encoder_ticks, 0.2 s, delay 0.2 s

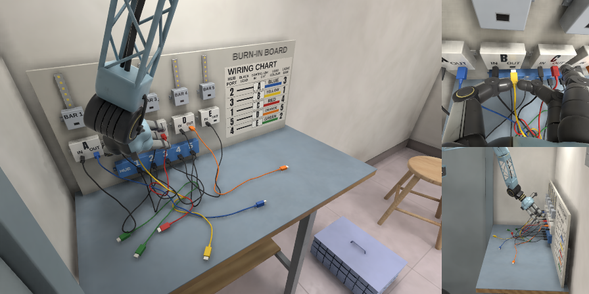R joints -30 74 18 85 54 -45 45, 791 497 161, 76 6 -65, 15 -99 9, 7, tips 0 -18 159, 30 96 176, 0 13 161, -30 96 175. Torso joints 772. Camera 146 393 505, 83 -22 -51, -27 -96 -3
1708,2887,2257,3015,2660,1539,2565,7,0,-18,159,30,96,176,0,13,161,-30,96,175,772

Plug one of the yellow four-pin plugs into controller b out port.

1710,2888,2256,3011,2655,1545,2563,0,0,7,142,30,95,176,0,-22,134,-30,95,176,772
